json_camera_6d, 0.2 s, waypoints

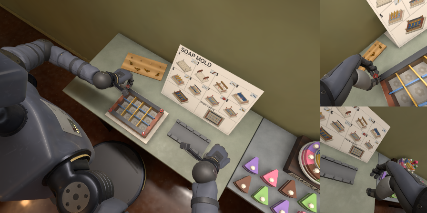R 200 201 843, -1 38 92, 75 -61 26, 36, tips 15 21 125, 24 72 126, 6 72 126, -10 40 66, -21 39 59. L -164 -105 1066, 0 37 93, -58 76 -30, 9, tips 15 -33 125, 24 -56 126, 7 -57 125, -10 -43 56, -22 -42 51. Base. Camera 1054, 1 -38 -93
{"right": {"position": [0.200, 0.201, 0.843], "rotation": [-0.660, -0.698, 0.279, 0.751, -0.607, 0.260], "gripper": 0.036, "thumb": [0.015, 0.021, 0.125], "index": [0.024, 0.072, 0.126], "middle": [0.006, 0.072, 0.126], "ring": [-0.010, 0.040, 0.066], "little": [-0.021, 0.039, 0.059]}, "left": {"position": [-0.164, -0.105, 1.066], "rotation": [0.816, 0.537, -0.213, -0.578, 0.758, -0.304], "gripper": 0.009, "thumb": [0.015, -0.033, 0.125], "index": [0.024, -0.056, 0.126], "middle": [0.007, -0.057, 0.125], "ring": [-0.010, -0.043, 0.056], "little": [-0.022, -0.042, 0.051]}, "base": [0.000, 0.000, 0.000]}

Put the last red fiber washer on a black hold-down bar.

{"right": {"position": [0.200, 0.201, 0.843], "rotation": [-0.660, -0.698, 0.279, 0.751, -0.607, 0.260], "gripper": 0.036, "thumb": [0.015, 0.021, 0.125], "index": [0.024, 0.072, 0.126], "middle": [0.006, 0.072, 0.126], "ring": [-0.010, 0.040, 0.066], "little": [-0.021, 0.039, 0.059]}, "left": {"position": [-0.164, -0.103, 1.068], "rotation": [0.815, 0.538, -0.213, -0.579, 0.756, -0.304], "gripper": 0.000, "thumb": [0.017, -0.045, 0.121], "index": [0.022, -0.049, 0.123], "middle": [0.006, -0.052, 0.123], "ring": [-0.010, -0.043, 0.055], "little": [-0.022, -0.042, 0.051]}, "base": [0.000, 0.000, 0.000]}
